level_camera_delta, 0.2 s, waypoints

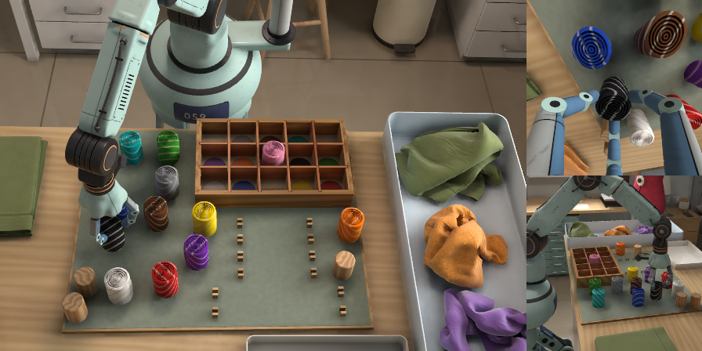R -265 1279 786, 0 100 0, 67 0 -74, 47, tips 0 -32 146, 27 15 146, -27 15 146. Base. Camera 2206, 4 81 59, 100 -5 0

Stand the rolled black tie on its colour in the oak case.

R512456507500500500485t500511497i485492495m515491495
